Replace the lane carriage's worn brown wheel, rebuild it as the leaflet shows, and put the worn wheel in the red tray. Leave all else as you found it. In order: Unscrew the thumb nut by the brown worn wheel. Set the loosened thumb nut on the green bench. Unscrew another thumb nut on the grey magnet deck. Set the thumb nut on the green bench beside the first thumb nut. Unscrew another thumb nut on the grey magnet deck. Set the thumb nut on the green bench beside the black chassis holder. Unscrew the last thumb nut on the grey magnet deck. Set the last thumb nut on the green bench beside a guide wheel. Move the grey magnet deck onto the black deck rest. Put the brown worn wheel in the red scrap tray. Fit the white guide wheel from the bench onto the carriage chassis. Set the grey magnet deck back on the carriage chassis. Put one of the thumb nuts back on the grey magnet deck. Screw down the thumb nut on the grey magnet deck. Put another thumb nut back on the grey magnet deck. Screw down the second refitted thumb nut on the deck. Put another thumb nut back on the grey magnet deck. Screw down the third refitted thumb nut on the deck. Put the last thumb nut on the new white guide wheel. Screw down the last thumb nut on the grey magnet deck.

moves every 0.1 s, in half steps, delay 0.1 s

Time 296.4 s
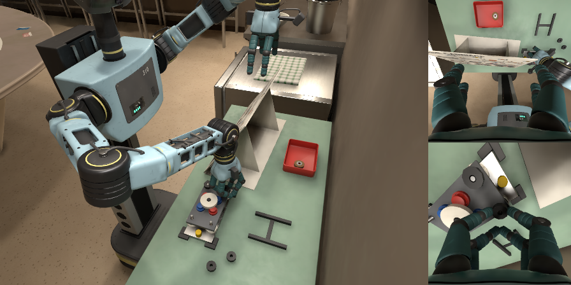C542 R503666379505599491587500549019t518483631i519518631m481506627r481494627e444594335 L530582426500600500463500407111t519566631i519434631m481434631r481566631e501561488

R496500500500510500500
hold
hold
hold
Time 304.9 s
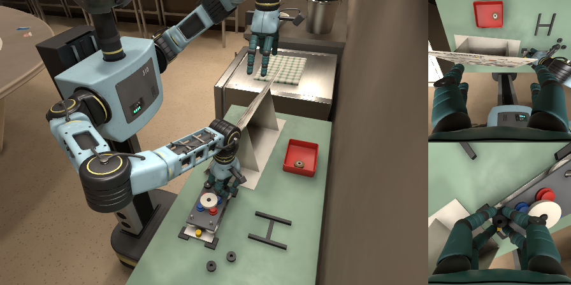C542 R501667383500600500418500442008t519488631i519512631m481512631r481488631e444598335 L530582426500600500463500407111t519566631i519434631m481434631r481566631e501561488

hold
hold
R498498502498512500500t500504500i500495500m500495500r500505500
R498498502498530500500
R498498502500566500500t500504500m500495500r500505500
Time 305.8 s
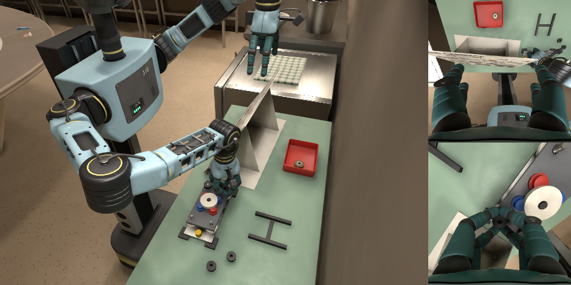C542 R501666383500600500400500492000t519493632i519506631m481508632r481493632e444597335 L530582426500600500463500407111t519566631i519434631m481434631r481566631e501561488

R498500502500654500500t500512493i500482489m500480488r500519489e500498500
R498498502500654500500t500511494m500481489
R498498502500654500500t500511494m500481489
R498498502500654500500i500483491e500496500
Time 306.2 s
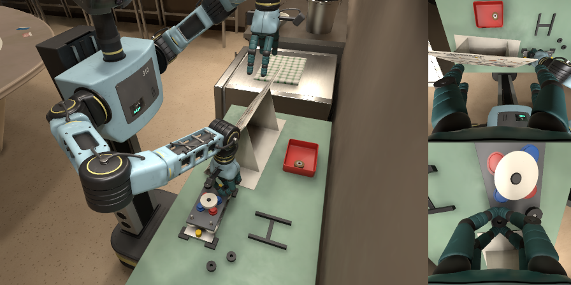C542 R501667383500600500425500567000t519494630i519505630m481506631r481495630e444598335 L530582426500600500463500407111t519566631i519434631m481434631r481566631e501561488

R498498500500654500500
R498498500500654500500
R498498500500654500500e500496500
R498498502500654500500
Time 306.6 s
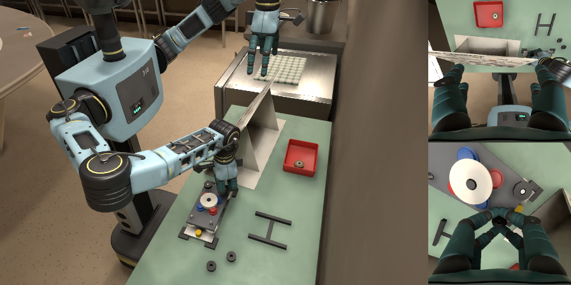C542 R501667383500600500497500600000t519494630i519505630m481506631r481495630e444597335 L530582426500600500463500407111t519566631i519434631m481434631r481566631e501561488

R498498502500654500500
R498498502500654500500e500496500
R498498500500648498500
R498496500500610498500
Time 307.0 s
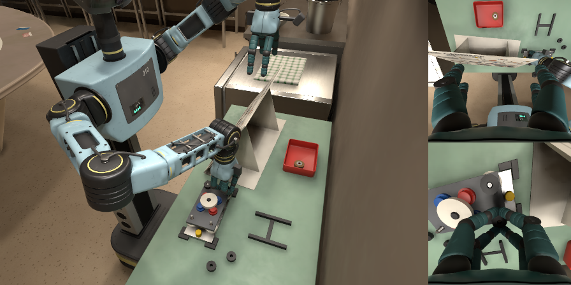C542 R501667383500600500571500571000t519494630i519505630m481506631r481495630e444597335 L530582426500600500463500407111t519566631i519434631m481434631r481566631e501561488

hold
hold
R498498502500510500500t500509496i500486493m500484492r500515492
Rt500507497i500489494m500487493r500512494
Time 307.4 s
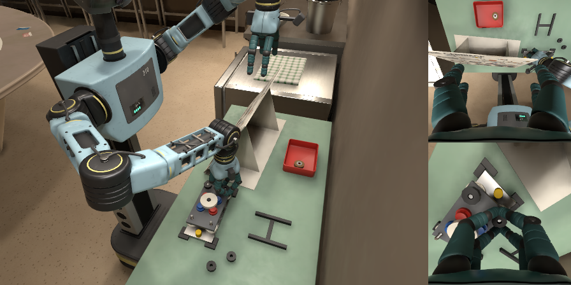C542 R501667383500600500592500540000t519494630i519505630m481506631r481495630e444597335 L530582426500600500463500407111t519566631i519434631m481434631r481566631e501561488

Ri500488494m500486493r500513494
hold
R498498502500498500500t499505498i500493496m500491495r500508496
R498498502500484500500t500501500i500499500m500498499r500501499
R498498502500464500500t500494501i500507501m500506500r500493500
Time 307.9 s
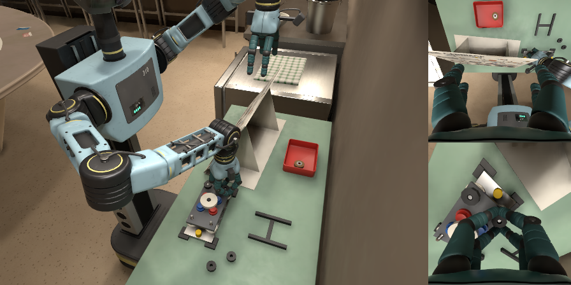C542 R501667383500600500592500540000t519493630i519505630m481507631r481495631e444597335 L530582426500600500463500407111t519566631i519434631m481434631r481566631e501561488

R498498502500428500500t500495501e502496502
R498498502500392500500
R498498500500368500500
R498498500500354500500
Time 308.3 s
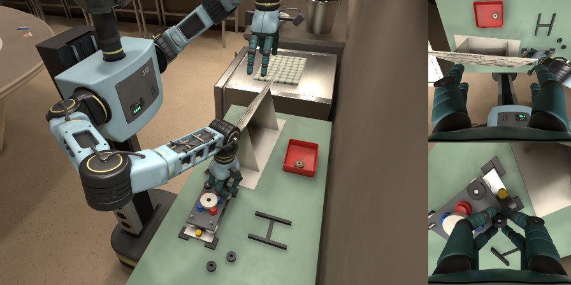C542 R501667383500600500570500571006t519488631i519511631m481512631r481489631e444597335 L530582426500600500463500407111t519566631i519434631m481434631r481566631e501561488

R498498500500350500500e500502500
R498500502500348500500
R498500502498348500500
R498500502498348500500
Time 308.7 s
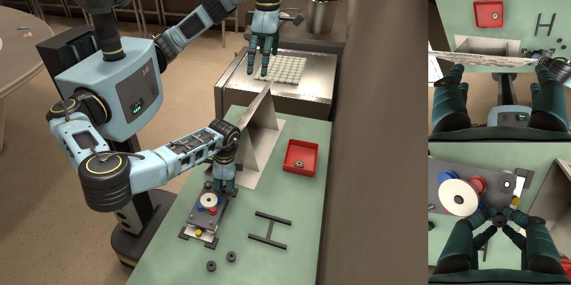C542 R501667383500600500499500600007t519488631i519512631m481512631r481488631e444597335 L530582426500600500463500407111t519566631i519434631m481434631r481566631e501561488

R498498502498348500500e502498502
R498498502500348500500
R500498500500348500500
R500498502500348500500
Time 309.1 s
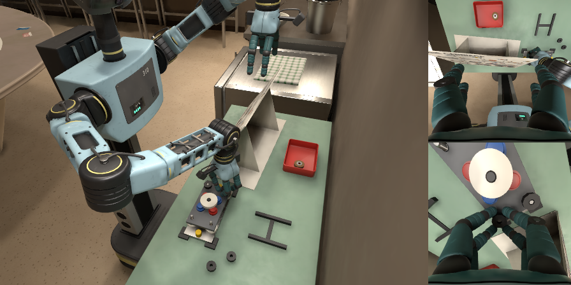C542 R501667383500600500427500569007t519488631i519512631m481512631r481488631e444597335 L530582426500600500463500407111t519566631i519434631m481434631r481566631e501562487

R500500500500348500500e504502502
R498500502498348500500
R498500502498348500500
R498498502500354500500
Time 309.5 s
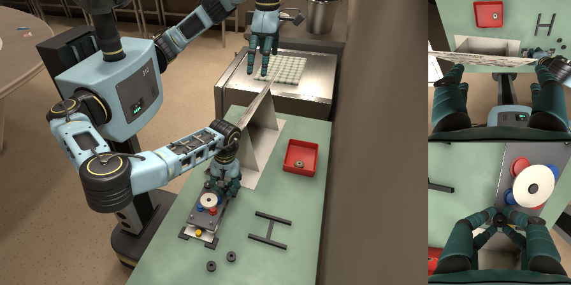C542 R501667383500600500400500495007t519488631i519512631m481512631r481488631e444598335 L530582426500600500463500407111t519566631i519434631m481434631r481566631e501561488

R498498500500392500500e502498502
R498498500500436500500
hold
hold
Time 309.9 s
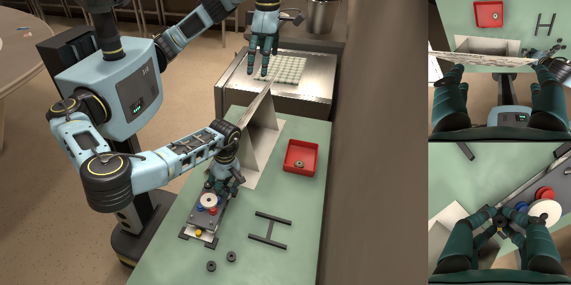C542 R501667383500600500418500443007t519488631i519512631m481512631r481488631e444597335 L530582426500600500463500407111t519566631i519434631m481434631r481566631e501561488

hold
hold
R498500502500512500500t500505500i500495500m500495500r500504500
R498500502500528498500
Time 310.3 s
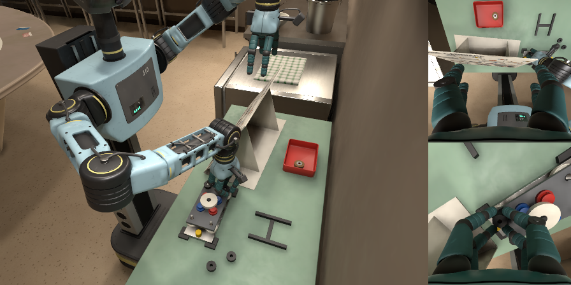C542 R501667383500600500419500441007t519488631i519512631m481512631r481488631e444597335 L530582426500600500463500407111t519566631i519434631m481434631r481566631e501561488

R498500502500566498500t500505500i500495500m500495500r500504500
R498498500500604498500t500504500i500495500m500495500r500504500
R498498500500632500500r500504500e500500500
R498498502500646500500t500502499i500498499m500498499r500501500
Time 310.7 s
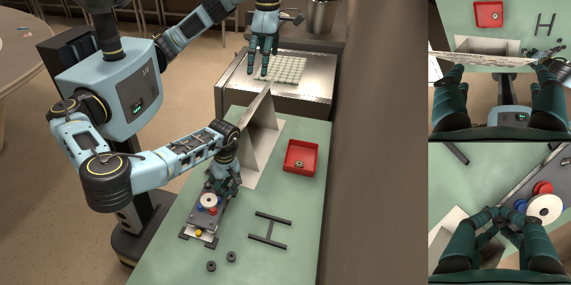C542 R501667383500600500404500473000t519493632i519507632m481508632r481492631e443598335 L530582426500600500463500407111t519566631i519434631m481434631r481566631e501561488

R498498502500652500500t500507496i500492495m500491495r500507496
R498500502500654500500t500511494i500485491m500484491r500514492e500496500
R498498502502654500500t500514493i500481489m500481489r500518490
R500498502500654500500
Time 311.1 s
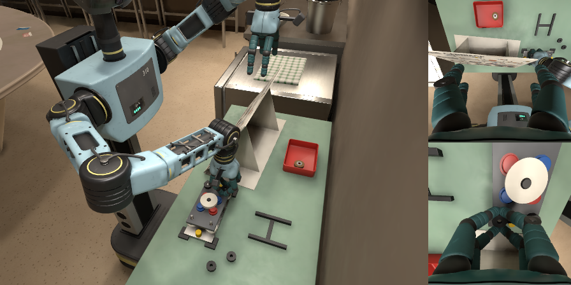C542 R501667383500600500413500550000t519494631i519506630m481506631r481494630e444597335 L530582426500600500463500407111t519566631i519434631m481434631r481566631e501561488

R498498502500654500500e500496500
R498498502500654500500
R498498502500654500500
R498496502500654500500e502494502
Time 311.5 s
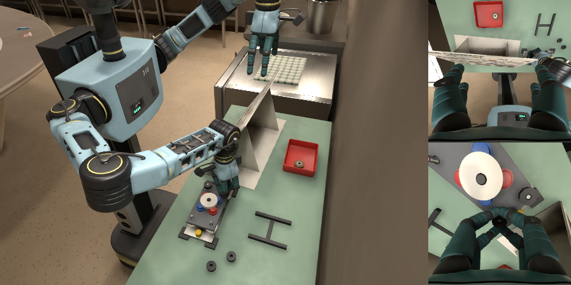C542 R501667383500600500477500597000t519495631i519505630m481506630r481495630e444597335 L530582426500600500463500407111t519566631i519434631m481434631r481566631e501561488

R498496500500654500500
R498496500500654498500
R498496502500654498500
R498498502500646498500e502494502
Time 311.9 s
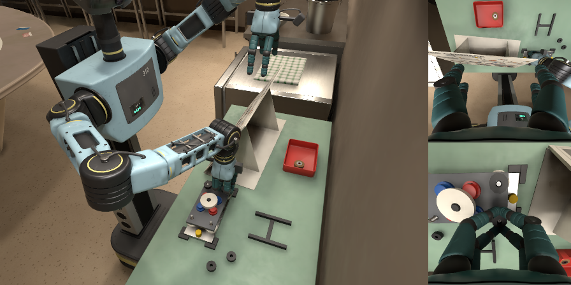C542 R501667383500600499555500584000t519495631i519505630m481506630r481495630e444597335 L530582426500600500463500407111t519566631i519434631m481434631r481566631e501561488

R498498502502610500500
hold
hold
R498496502500510500500t499510495i500485492m500485492r500513493
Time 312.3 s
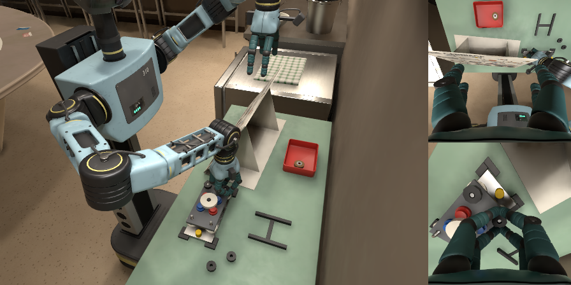C542 R501667383500600500591500542000t519495631i519505630m481506630r481495630e444596335 L530582426500600500463500407111t519566631i519434631m481434631r481566631e501561488

Rt499508496i500488494m500488494r500510495
hold
hold
Rt500509496
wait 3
R498496502
hold
hold
R498496502500484500500t500504498i500494497m500494497r500504498
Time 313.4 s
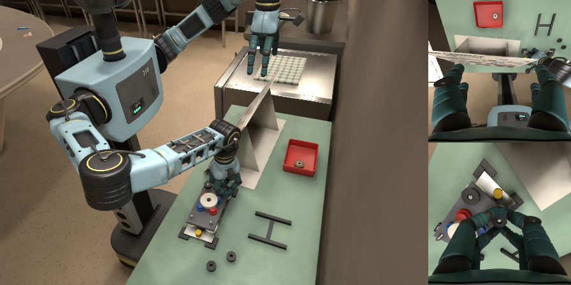C542 R501667383500600500592500539000t519494631i519506630m481506630r481494630e444596335 L530582426500600500463500407111t519566631i519434631m481434631r481566631e501561488

R498496502500464500500t500499500i500501500m500501500r500498501
R498496502500426500500t500494500i500506500m500506500r500494501
R498496502500392500500i500506500
R498498500498368500500m500505500e498502498
